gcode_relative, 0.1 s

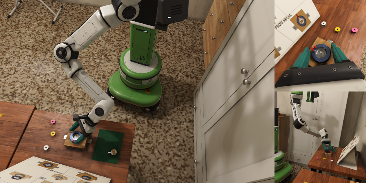R 848 -86 67, 55 -51 -66, -67 -74 1, 68. Base. Camera 1076 276 1062, -51 -12 -85, -32 95 5

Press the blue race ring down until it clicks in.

G91 G1 X0.2 Y-0.2 Z2.6 A0.0 B0.0 C2.8 S39.9
